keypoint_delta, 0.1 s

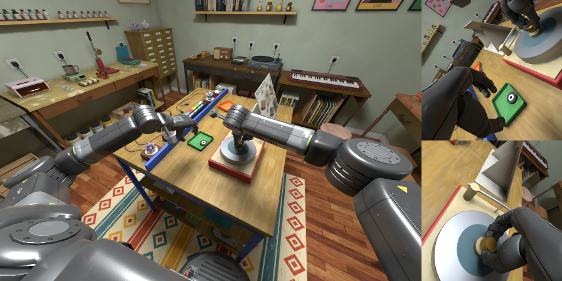R 131 446 469, 0 100 0, 58 0 82, 22, tips 16 29 124, 23 66 125, 6 66 125, -10 41 63, -21 39 57. L -99 414 483, 6 95 31, -75 25 -61, 44, tips 15 -17 124, 23 -77 125, 6 -76 125, -10 -40 66, -21 -39 60. Base. Camera 578, 0 68 73, 100 0 0

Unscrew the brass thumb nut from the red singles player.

R502500500520501505477501491t501512497i499493498m500495498r499500498l500500498 L500500500497501498503499503t500501500i500500500m500500500r500500500l500500500 B500500500
